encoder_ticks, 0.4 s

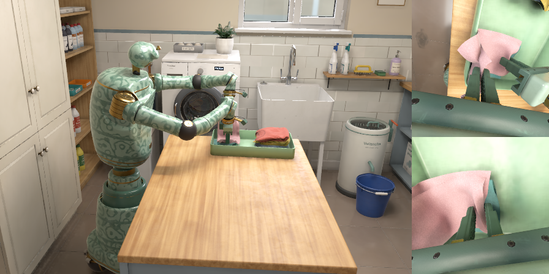R joints 82 11 -66 73 109 -109 -89, 571 2 39, 0 28 -96, 1 -96 -28, 18. L joints 97 27 -74 81 129 -114 -88, 572 102 126, 1 -22 -98, -1 -98 22, 5. Torso joints 260. Base. Camera 584 -1883 778, -6 93 -36, 100 7 1
2978,2171,1303,2880,3289,810,1032,18,3148,2350,1211,2975,3512,750,1046,5,260,0,0,2048

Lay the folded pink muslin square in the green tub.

2978,2179,1304,2888,3294,807,1034,22,3147,2350,1212,2975,3511,751,1046,3,260,0,0,2048
